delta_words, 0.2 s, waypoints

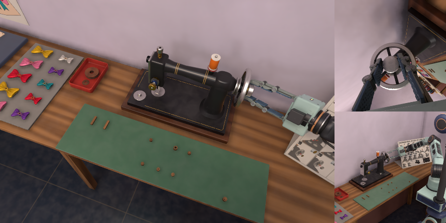R 306 560 448, -66 26 71, -17 86 -47, 39. Base. Camera 750, 5 84 54, 100 -6 0

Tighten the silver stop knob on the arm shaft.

R near 1 tipnear 12 tipleft 4 close 10 B500500500
